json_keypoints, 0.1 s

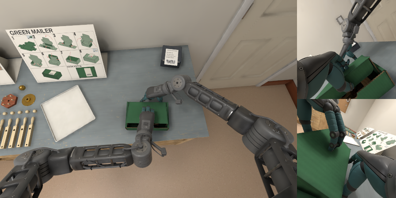R 491 -15 863, -11 14 -98, 8 99 13, 64, tips 13 -5 124, 17 103 125, 6 44 84, -10 41 82. L 385 -4 921, 34 -1 -94, -93 11 -34, 46, tips 15 -16 125, 22 -77 125, 4 -77 125, -12 -77 122. Base. Head 0 69. Camera 216 0 1616, 36 0 -93, 0 -100 0
{"right": {"points": [504.4, -31.7, 980.6, 488.0, -56.7, 857.0, 494.5, 26.6, 868.0], "thumb": [12.6, -5.4, 124.4], "index": [17.5, 103.5, 124.7], "middle": [5.8, 44.4, 83.8], "ring": [-10.3, 41.3, 81.8]}, "left": {"points": [344.4, -3.6, 1033.5, 354.4, -0.8, 909.5, 416.3, -8.1, 932.0], "thumb": [15.5, -15.8, 124.6], "index": [21.5, -76.8, 125.4], "middle": [4.1, -77.5, 125.3], "ring": [-12.3, -76.8, 121.6]}, "base": [0.0, 0.0, 0.000], "head": [-0.001, 1.200]}

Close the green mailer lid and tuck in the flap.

{"right": {"points": [503.9, -32.4, 980.2, 487.0, -61.7, 856.0, 494.3, 30.2, 868.2], "thumb": [15.6, -14.4, 122.4], "index": [15.0, 105.9, 123.6], "middle": [6.0, 43.3, 75.3], "ring": [-9.7, 39.0, 69.4]}, "left": {"points": [344.9, -3.8, 1031.7, 360.8, -1.6, 910.1, 408.3, -7.3, 926.8], "thumb": [14.6, -24.6, 122.6], "index": [21.5, -73.8, 125.4], "middle": [4.1, -73.6, 125.2], "ring": [-12.8, -77.1, 121.1]}, "base": [0.0, -0.2, 0.000], "head": [0.002, 1.199]}
